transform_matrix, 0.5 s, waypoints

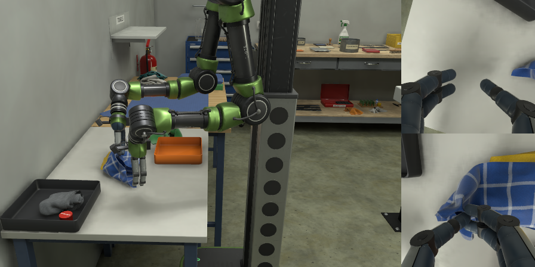R 454 21 99, 0 17 -98, 12 -98 -17, 0, tips 0 -5 143, 12 4 146, -12 0 143. L 351 238 104, 7 0 -100, 34 -94 2, 34, tips 0 26 145, 12 -25 146, -12 -25 146. Base. Camera 141 1305 686, 0 -93 -37, -100 -1 1
right matrix: 0.993 0.119 -0.002 0.454 0.118 -0.978 0.173 0.021 0.019 -0.172 -0.985 0.099; gripper: 0.000; thumb: 0.000 -0.005 0.143; index: 0.012 0.004 0.146; middle: -0.012 0.000 0.143
left matrix: 0.939 0.337 0.065 0.351 0.337 -0.941 0.003 0.238 0.063 0.019 -0.998 0.104; gripper: 0.034; thumb: 0.000 0.026 0.145; index: 0.012 -0.025 0.146; middle: -0.012 -0.025 0.146
base: 0.000 0.000 0.000

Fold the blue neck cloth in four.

right matrix: 0.999 0.048 0.002 0.461 0.045 -0.935 0.352 -0.027 0.019 -0.351 -0.936 0.099; thumb: 0.000 0.010 0.134; index: 0.012 -0.013 0.139; middle: -0.012 -0.008 0.139
left matrix: 0.939 0.337 0.065 0.351 0.337 -0.941 0.003 0.237 0.062 0.019 -0.998 0.104; thumb: 0.000 0.026 0.146; middle: -0.012 -0.026 0.147
